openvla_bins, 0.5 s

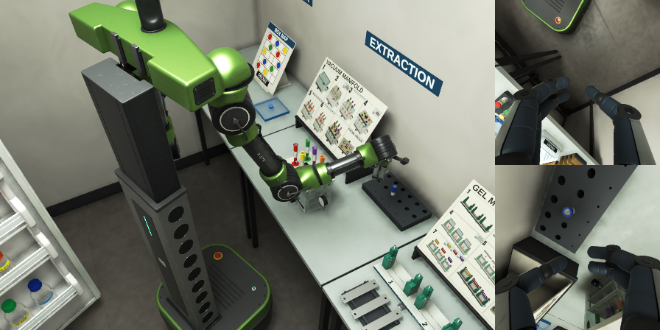R 507 29 1605, 13 61 78, -46 74 -50, 27, tips 0 -22 129, 12 22 131, -12 21 130. L -407 -200 1938, 20 72 67, -94 -5 34, 22, tips 0 20 146, 12 -19 146, -12 -18 146. Base. Camera 2148, -7 -70 -71

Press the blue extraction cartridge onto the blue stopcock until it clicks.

171 151 149 127 141 144 54 128 128 128 128 128 128 128 128 128 128 128 128 128 128 128 45 128 128 128 128 128 128 128 128 128 128 128 128
